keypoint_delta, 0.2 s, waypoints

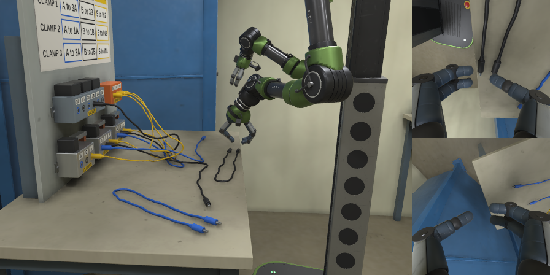R 133 183 1701, -33 94 8, -28 -1 -96, 26, tips 0 -22 130, 12 21 130, -12 21 131. L 126 361 1350, 4 98 20, -98 0 19, 26, tips 0 22 129, 12 -21 131, -12 -21 130. Base. Camera 405, 0 25 97, 100 -1 0

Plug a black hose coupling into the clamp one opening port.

R500500501499500494502500503t500501499i500499500m500500500 L501510505500501500500501500t500500500i500500500m500500500 B500500499
